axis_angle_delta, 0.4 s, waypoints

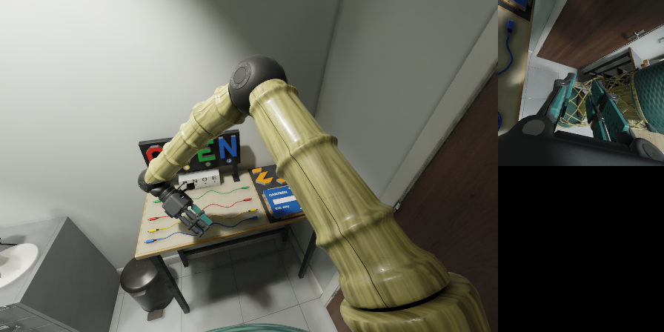R 556 89 178, -47 -66 -58, -86 18 48, 30. Camera 136 -12 756, 78 -11 -62, -14 -99 0

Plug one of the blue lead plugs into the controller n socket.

position: 4.8 10.3 -5.1; rotation: 0.82 -0.52 0.25 30.5
